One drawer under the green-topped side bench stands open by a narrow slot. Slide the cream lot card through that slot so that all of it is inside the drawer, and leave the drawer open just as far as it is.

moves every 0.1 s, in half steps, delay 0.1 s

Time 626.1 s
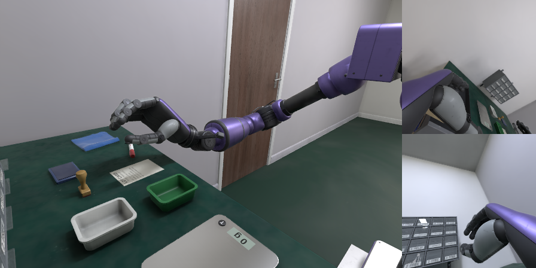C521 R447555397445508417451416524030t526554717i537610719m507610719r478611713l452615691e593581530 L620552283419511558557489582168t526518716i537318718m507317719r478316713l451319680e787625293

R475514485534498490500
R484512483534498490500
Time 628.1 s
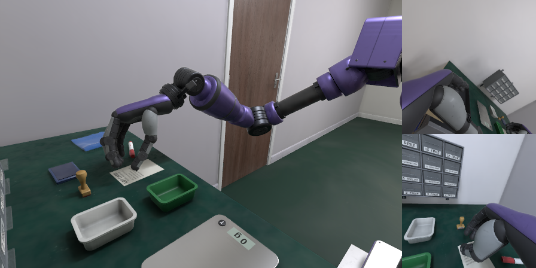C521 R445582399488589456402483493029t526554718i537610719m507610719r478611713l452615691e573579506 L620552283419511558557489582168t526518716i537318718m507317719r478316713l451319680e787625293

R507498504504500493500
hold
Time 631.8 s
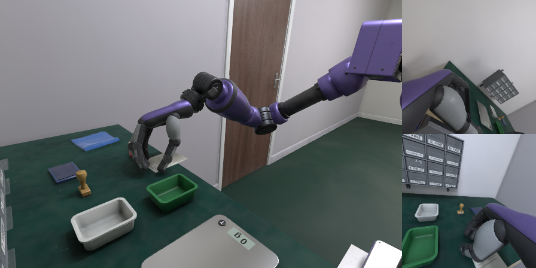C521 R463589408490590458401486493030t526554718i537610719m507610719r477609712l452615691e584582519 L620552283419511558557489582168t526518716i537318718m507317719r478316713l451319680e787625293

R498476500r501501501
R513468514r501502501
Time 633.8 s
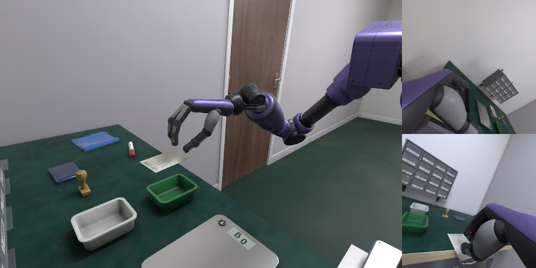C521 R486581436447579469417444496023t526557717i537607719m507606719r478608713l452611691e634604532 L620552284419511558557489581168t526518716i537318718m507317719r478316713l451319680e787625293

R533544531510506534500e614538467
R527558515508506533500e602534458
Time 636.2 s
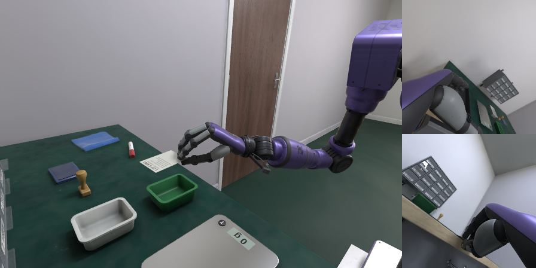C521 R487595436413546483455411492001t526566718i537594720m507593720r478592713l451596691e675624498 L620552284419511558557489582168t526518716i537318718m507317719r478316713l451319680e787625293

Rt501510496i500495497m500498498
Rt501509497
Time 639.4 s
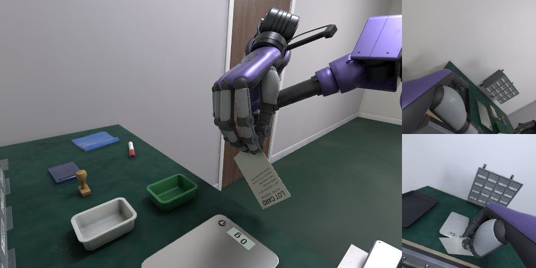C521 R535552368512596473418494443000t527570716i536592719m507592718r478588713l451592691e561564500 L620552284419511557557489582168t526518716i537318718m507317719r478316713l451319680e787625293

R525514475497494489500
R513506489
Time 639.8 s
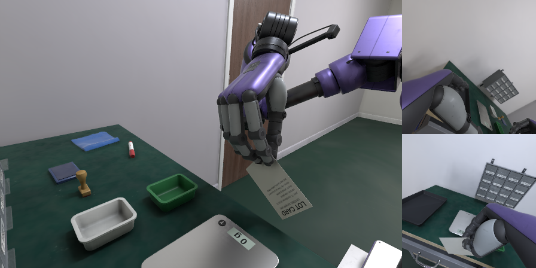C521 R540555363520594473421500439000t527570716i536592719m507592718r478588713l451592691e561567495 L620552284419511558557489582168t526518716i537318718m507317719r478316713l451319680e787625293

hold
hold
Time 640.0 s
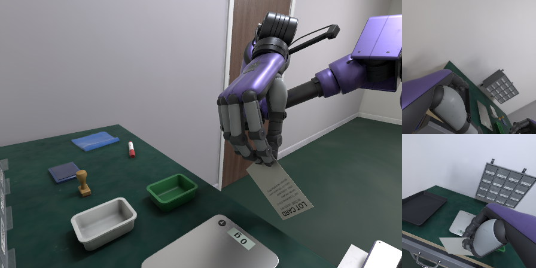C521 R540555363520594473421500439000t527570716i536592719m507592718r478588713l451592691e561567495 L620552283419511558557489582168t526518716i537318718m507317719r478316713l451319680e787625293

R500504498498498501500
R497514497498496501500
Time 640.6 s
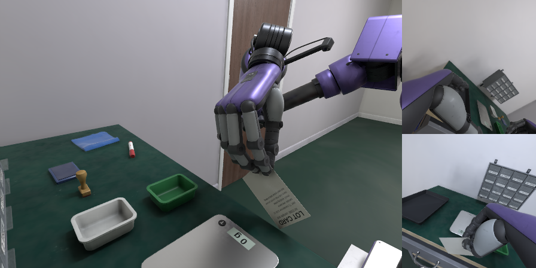C521 R538562361519594472424496435000t527570716i536592719m507592718r478588713l451592691e564570498 L620552284419511558557489582168t526518716i537318718m507317719r478316713l451319680e787625293

R501548502498500501500
R501548502498500501500
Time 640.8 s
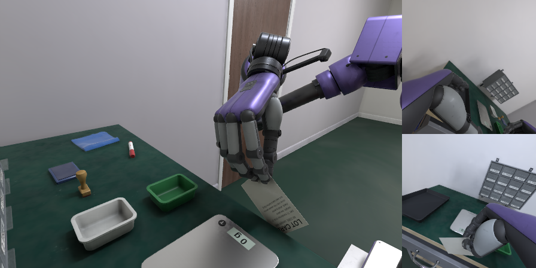C521 R538567361519594472424495435000t527570716i536592719m507592718r478588713l451592691e567573500 L620552284419511558557489582168t526518716i537318718m507317719r478316713l451319680e787625293

R501550502
R501550502
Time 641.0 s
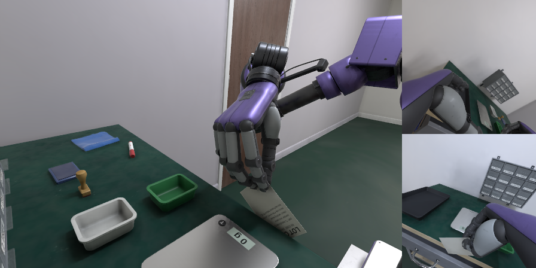C521 R538572361519594471425495434000t527570716i536592719m507592718r478588713l451592691e570576503 L620552284419511558557489582168t526518716i537318718m507317719r478316713l451319680e787625293

R504550501
R503550503
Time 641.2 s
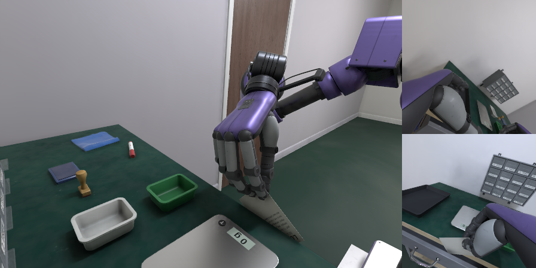C521 R538578361519594471425495434000t527570716i536592719m507592718r478588713l451592691e572578505 L620552284419511558557489582168t526518716i537318718m507317719r478316713l451319680e787625293

R500542502500502498500
R498530500503502497500
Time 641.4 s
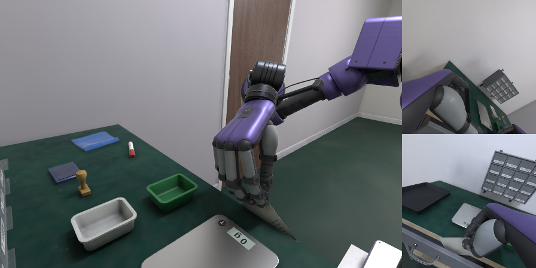C521 R538584361519594471425495435000t527570716i536592719m507592718r478588713l451592691e575580507 L620552284419511558557489582168t526518716i537318718m507317719r478316713l451319680e787625293

R499518498
R499508498
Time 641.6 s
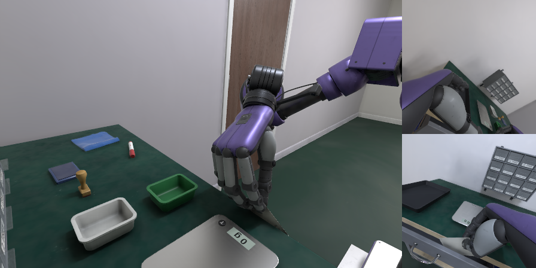C521 R538587361520594472424497435000t527570716i536592719m507592718r478588713l451592691e576581507 L620552284419511558557489582168t526518716i537318718m507317719r478316713l451319680e787625293

R500502502500500500500
hold
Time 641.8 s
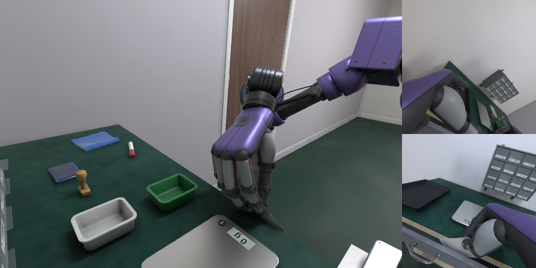C521 R538587360520594472424497435000t527570716i536592719m507592718r478588713l451592691e576581507 L620552284419511558557489582168t526518716i537318718m507317719r478316713l451319680e787625293

hold
hold
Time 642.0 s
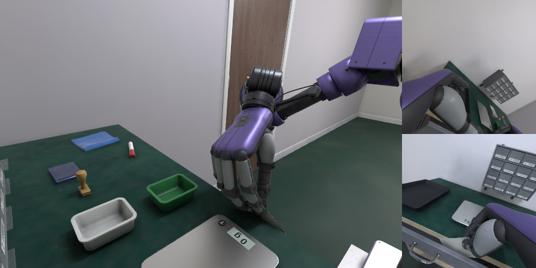C521 R538588361520594472424497435000t527570716i536592719m507592718r478588713l451592691e576581507 L620552284419511558557489582168t526518716i537318718m507317719r478316713l451319680e787625293

Rt500503500i500497499m500498500
R500498500t500501500i500499500m500499500
Rt500499500i500501500m500501500r500501500l500501500
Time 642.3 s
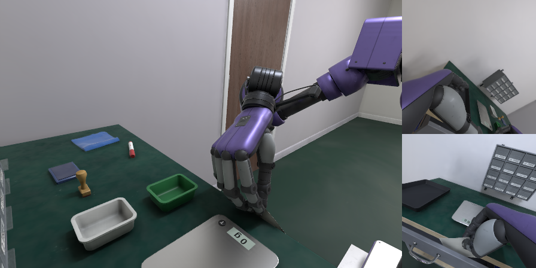C521 R538588361520594472424497435000t526569716i536592719m507592718r478588713l451592691e576581507 L620552284419511558557489582168t526518716i537318718m507317719r478316713l451319680e787625293

Rt500498500i500502500m500503500r500503500l500503500
Rt500496500i500504500m500505500r500505500l500505500
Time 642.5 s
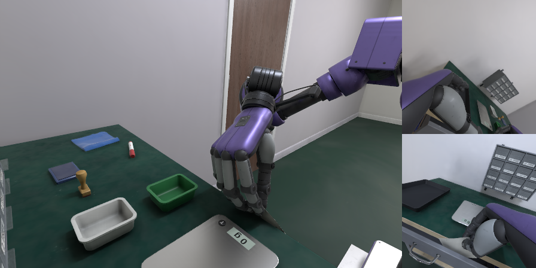C521 R537588360520594472424497435000t526569717i536593719m507592719r478589713l451592691e576581507 L620552284419511558557489582168t526518716i537318718m507317719r478316713l451319680e787625293

Rt500493500i500511501m500509500r500509500l500509500
Rt500483500i500516500m500515499r501514499l500518500
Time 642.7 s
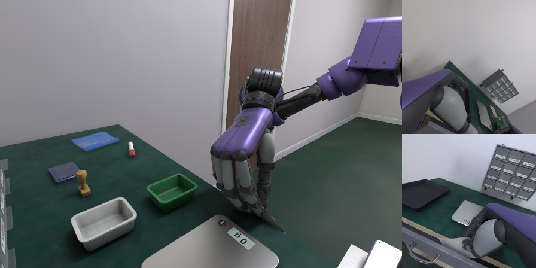C521 R537587360520594472424497435001t526567717i537595719m507594719r478591713l451595691e576581507 L620552284419511558557489582168t526518716i537318718m507317719r478316713l451319680e787625293

Rt500477501i500520500m500520500r500521500l500523500
Rt500477501i500516499m500516500r500525500l498524500
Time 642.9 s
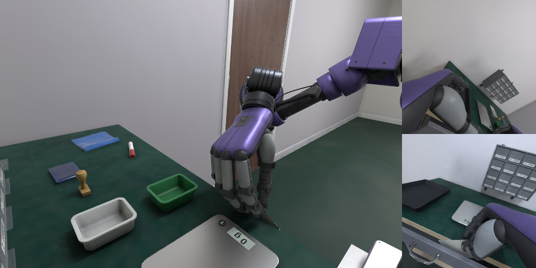C521 R537588360520594472424497435016t526560717i536604720m507602718r478598713l451603691e576581507 L620552284419511558557489582168t526518716i537318718m507317719r478316713l451319680e787625293

Rt500487501i500515500m500516501l501516500
Rm500510501r500512500l501510500
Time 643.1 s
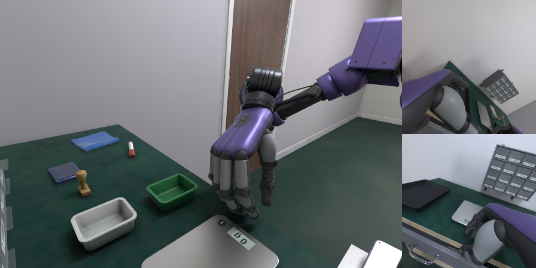C521 R537588360520594472424497435045t526544717i537616719m507615718r478614713l451620691e576581507 L620552284419511558557489582168t526518716i537318718m507317719r478316713l451319680e787625293

hold
hold
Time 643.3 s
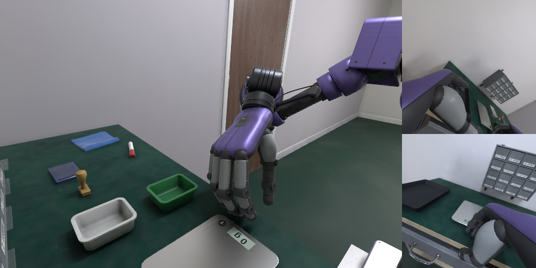C521 R537588360520594472424497435058t526539718i537624719m507623719r478623713l452628691e576581507 L620552284419511558557489582168t526518716i537318718m507317719r478316713l451319680e787625293

hold
hold
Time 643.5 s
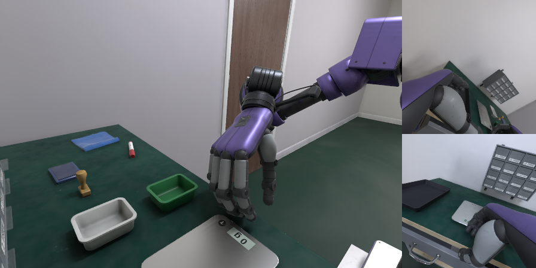C521 R537588360520594472424497435060t526539718i537625719m507625719r478626713l452629691e576581507 L620552284419511558557489582168t526518716i537318718m507317719r478316713l451319680e787625293

R500498500
hold
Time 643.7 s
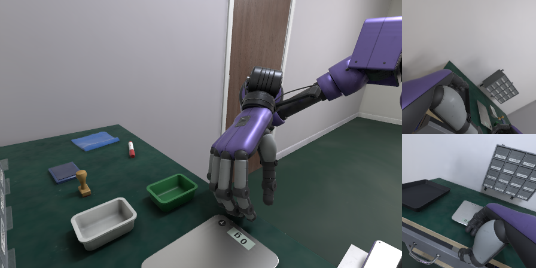C521 R537588360520594472424497435060t526539718i537625719m507625719r478626713l452629691e576581507 L620552284419511558557489582168t526518716i537318718m507317719r478316713l451319680e787625293

R498498500
hold
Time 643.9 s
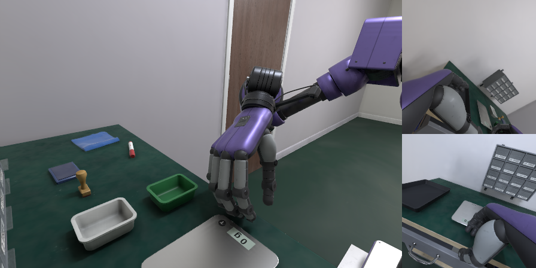C521 R537588360520594472424497435060t526539718i537625719m507625719r478626713l452629691e576581506 L620552284419511558557489582168t526518716i537318718m507317719r478316713l451319680e787625293

R500498500
R502494500e494508474
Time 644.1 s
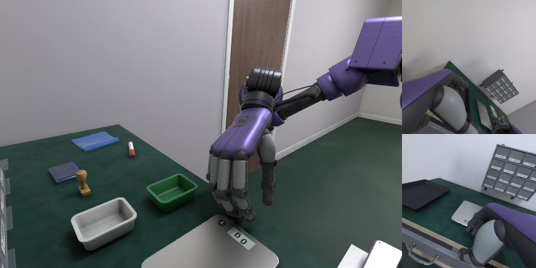C521 R537588360520594472424497435060t526539718i537625719m507625719r478626713l452629691e576581506 L620552284419511558557489582168t526518716i537318718m507317719r478316713l451319680e787625293

R501480502501500504500e489502470
R503460503502502509500
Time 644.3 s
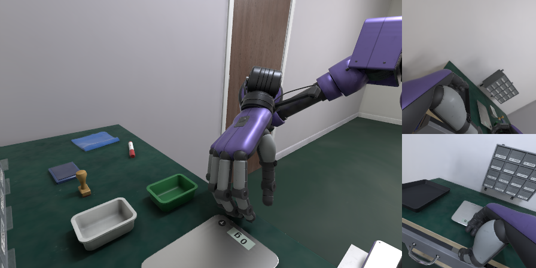C521 R537587360520594472424497435060t526539718i537625719m507625719r478626713l452629691e576582505 L620552284419511558557489582168t526518716i537318718m507317719r478316713l451319680e787625293

R510434502502502515500
R515420506503502521500
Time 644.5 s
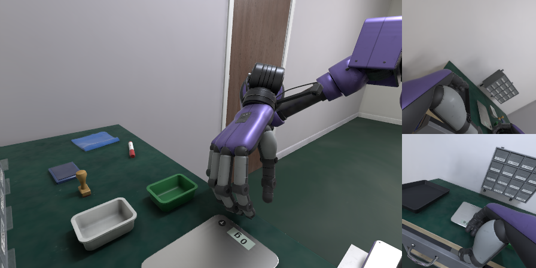C521 R537584360517595473424495435060t526539718i537625719m507625719r478626713l452629691e574581504 L620552284419511558557489582168t526518716i537318718m507317719r478316713l451319680e787625293

R520416509503502530500
R524422512504504532500
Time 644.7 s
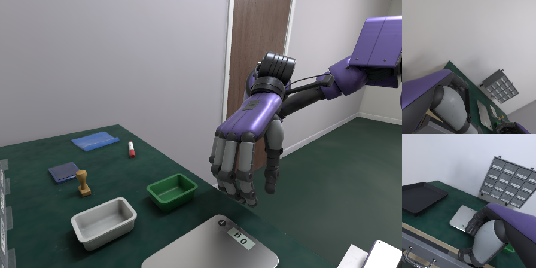C521 R538576360509596473424490436060t526539718i537625719m507625719r478626713l452629691e571578503 L620552283419511558557489582168t526518716i537318718m507317719r478316713l451319680e787625293

R524434510505502530500
R518448509503500521500
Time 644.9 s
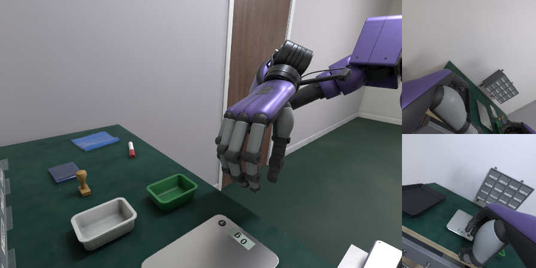C521 R539567362496597474424480438060t526539718i537625719m507625719r478626713l452629691e568574502 L620552284419511558557489582168t526518716i537318718m507317719r478316713l451319680e787625293

R513466507503498513500
R507482504502498507500
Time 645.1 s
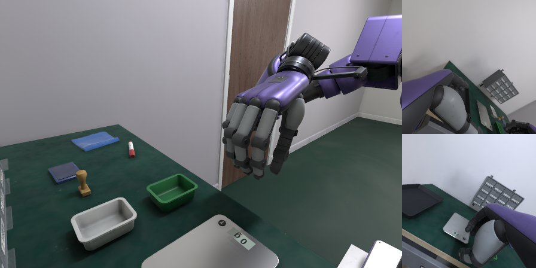C521 R540561362486596475425473439060t526539718i537625719m507625719r478626713l452629691e566572501 L620552283419511558557489582168t526518716i537318718m507317719r478316713l451319680e787625293

R504492501
hold
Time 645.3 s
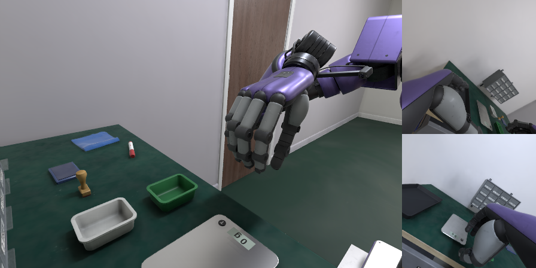C521 R541559363482595476427471439060t526539718i537625719m507625719r478626713l452629691e565571500 L620552284419511558557489582168t526518716i537318718m507317719r478316713l451319680e787625293

R501498502
hold
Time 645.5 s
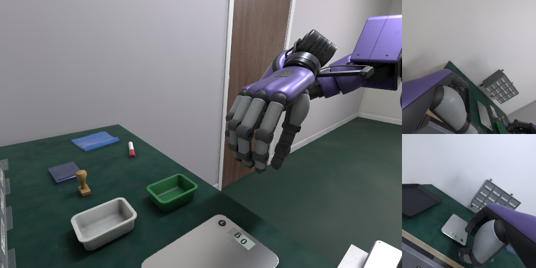C521 R541559363483596476427471438060t526539718i537625719m507625719r478626713l452629691e565571500 L620552283419511558557489582168t526518716i537318718m507317719r478316713l451319680e787625293

hold
hold
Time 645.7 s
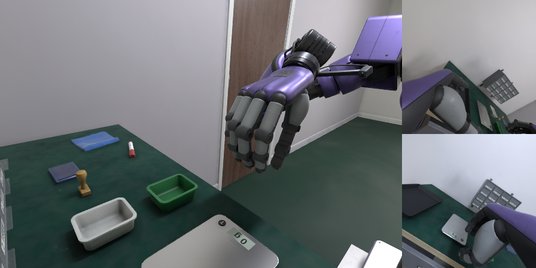C521 R541559363483596476427472438060t526539718i537625719m507625719r478626713l452629691e565571500 L620552284419511558557489582168t526518716i537318718m507317719r478316713l451319680e787625293

hold
hold
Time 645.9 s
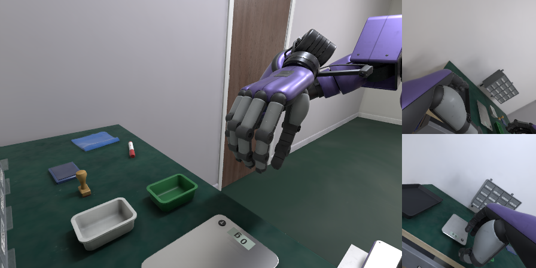C521 R541559363483596476427472438060t526539718i537625719m507625719r478626713l452629691e565571500 L620552284419511558557489582168t526518716i537318718m507317719r478316713l451319680e787625293

hold
hold
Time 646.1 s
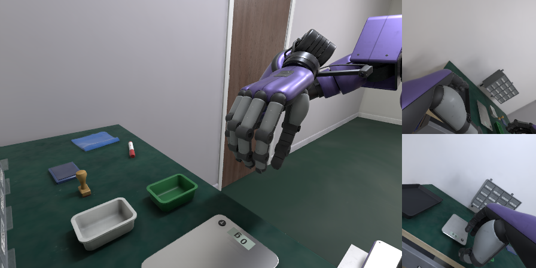C521 R541559363483596476427472438060t526539718i537625719m507625719r478626713l452629691e565571500 L620552284419511558557489582168t526518716i537318718m507317719r478316713l451319680e787625293

hold
hold
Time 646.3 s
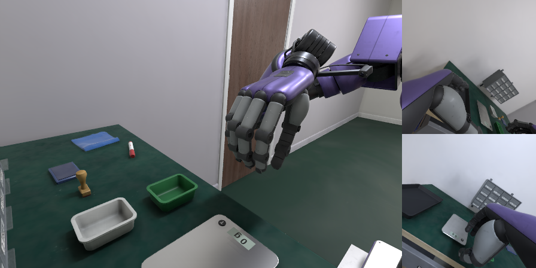C521 R541559363483596476427472438060t526539718i537625719m507625719r478626713l452629691e565571500 L620552284419511558557489582168t526518716i537318718m507317719r478316713l451319680e787625293

done
